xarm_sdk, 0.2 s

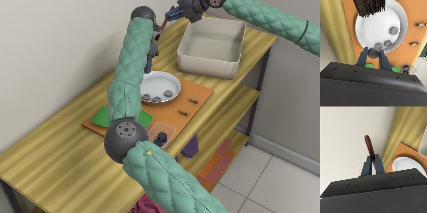R 1044 -246 260, 71 47 -53, -34 -43 -84, 11. L 972 -59 139, 0 0 -100, -100 -3 0, 32. Camera 72 632 972, 56 -48 -67, -65 -76 0
right.set_servo_cartesian([1044.0, -246.1, 260.1, -122.2, -8.6, -51.3])
right.set_gripper_position(86)
left.set_servo_cartesian([972.1, -58.6, 138.6, -179.7, 0.0, -88.3])
left.set_gripper_position(244)

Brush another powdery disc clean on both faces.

right.set_servo_cartesian([1030.5, -220.1, 260.0, -122.2, -8.7, -51.4])
right.set_gripper_position(3)
left.set_servo_cartesian([959.2, -55.1, 179.9, -180.1, -0.3, -73.8])
left.set_gripper_position(201)
